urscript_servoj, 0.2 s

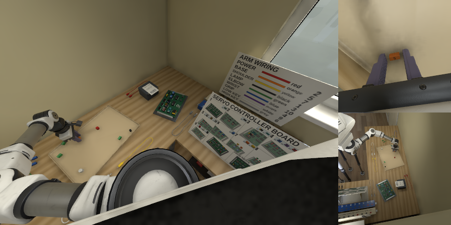R joints -81 90 113 71 82 69 86, 651 455 25, -1 0 -100, -96 -28 0, 31. Torso joints 687. Base. Head -15 55. Camera 240 -19 688, 56 -15 -82, -26 -97 0
servoj([-1.4100, 1.5762, 1.9719, 1.2306, 1.4289, 1.2007, 1.4986])
rq_move(184)
set_torso([0.687])
set_base([0.000, 0.000, 0.0000])
set_head([-0.2622, 0.9585])

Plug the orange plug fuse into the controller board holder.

rq_move(255)
